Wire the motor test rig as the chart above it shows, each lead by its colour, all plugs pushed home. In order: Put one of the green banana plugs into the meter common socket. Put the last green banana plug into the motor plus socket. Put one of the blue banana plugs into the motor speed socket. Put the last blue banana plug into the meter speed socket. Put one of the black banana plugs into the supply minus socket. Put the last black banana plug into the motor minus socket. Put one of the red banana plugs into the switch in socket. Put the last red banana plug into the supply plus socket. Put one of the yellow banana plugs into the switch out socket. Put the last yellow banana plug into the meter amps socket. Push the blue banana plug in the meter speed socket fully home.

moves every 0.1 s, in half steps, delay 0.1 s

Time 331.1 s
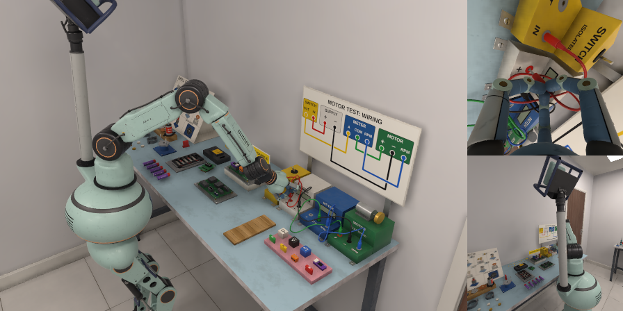C529 R558729590560568541557427538002t500493629i509503632m491503632e464621580

R507504500
R503504499
R498504499
R497504498
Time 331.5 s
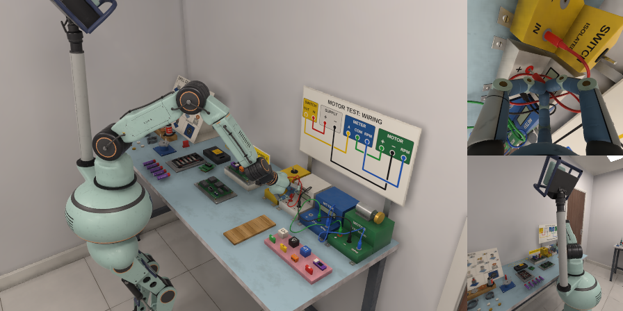C529 R558730590560568541557427538002t500493629i509503632m491503632e465622580

R498502499
hold
hold
hold
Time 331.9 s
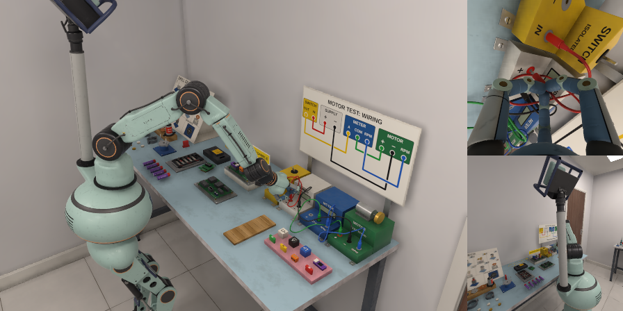C529 R558731590560568541557427538002t500493629i509503632m491503632e465622580

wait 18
R500498500
R500496500
R500494500
R500494500
